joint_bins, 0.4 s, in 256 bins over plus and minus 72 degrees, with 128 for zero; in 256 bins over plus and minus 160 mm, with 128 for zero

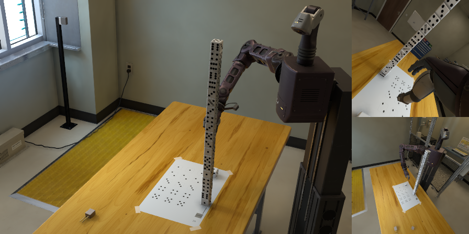R joints 63 80 -108 120 128 -10 -75, 347 -194 243, 12 24 -96, 46 84 27, 57, tips 13 4 104, 20 74 105, 5 74 105, -8 34 56, -18 32 50. Torso joints 880. Base. Camera 661 1537 1261, -7 -88 -47, -100 7 2

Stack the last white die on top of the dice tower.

63 114 180 100 173 120 64 181 128 128 128 128 128 128 128 128 128 128 128 128 128 128 128 128 128 128 128
